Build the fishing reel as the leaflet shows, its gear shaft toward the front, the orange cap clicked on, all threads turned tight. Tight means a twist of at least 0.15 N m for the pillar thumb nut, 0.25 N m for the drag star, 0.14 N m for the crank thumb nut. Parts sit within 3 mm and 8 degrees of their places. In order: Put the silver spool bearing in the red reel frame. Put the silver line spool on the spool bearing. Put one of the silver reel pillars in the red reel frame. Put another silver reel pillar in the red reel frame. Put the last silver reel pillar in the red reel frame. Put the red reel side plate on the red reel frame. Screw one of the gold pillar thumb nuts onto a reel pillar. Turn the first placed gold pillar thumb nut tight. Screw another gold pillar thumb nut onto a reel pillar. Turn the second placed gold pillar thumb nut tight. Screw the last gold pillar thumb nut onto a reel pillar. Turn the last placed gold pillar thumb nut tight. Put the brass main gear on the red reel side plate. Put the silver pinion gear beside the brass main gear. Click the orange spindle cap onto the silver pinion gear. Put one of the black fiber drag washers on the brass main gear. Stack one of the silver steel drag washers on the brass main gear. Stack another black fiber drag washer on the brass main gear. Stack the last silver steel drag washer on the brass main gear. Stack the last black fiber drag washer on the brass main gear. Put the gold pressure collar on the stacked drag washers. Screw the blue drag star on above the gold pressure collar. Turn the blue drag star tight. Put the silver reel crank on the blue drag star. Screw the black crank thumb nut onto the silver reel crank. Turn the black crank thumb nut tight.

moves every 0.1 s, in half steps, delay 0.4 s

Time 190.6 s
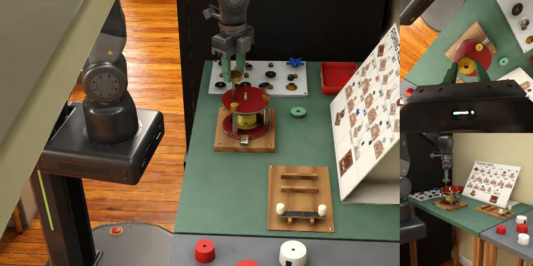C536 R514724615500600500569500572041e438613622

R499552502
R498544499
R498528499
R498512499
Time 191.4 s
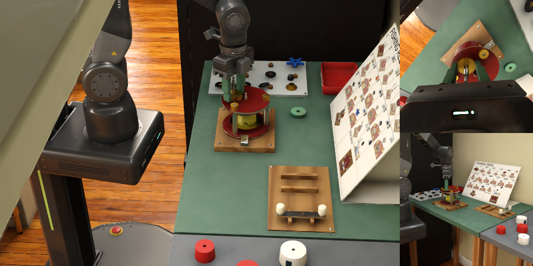C536 R514739615500600500569500572041e449615624

hold
hold
hold
hold
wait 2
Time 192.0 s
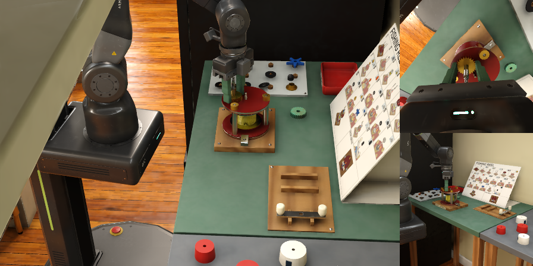C536 R514739615500600500569500572049e449615624

R496474505
R494450516
R485450551
R477470587
R479486606
R487498611
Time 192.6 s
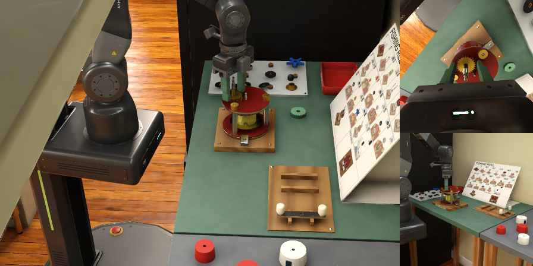C536 R513734616501600500569500572049e444614623

R501512610
R516526610
R527536606
R531542601
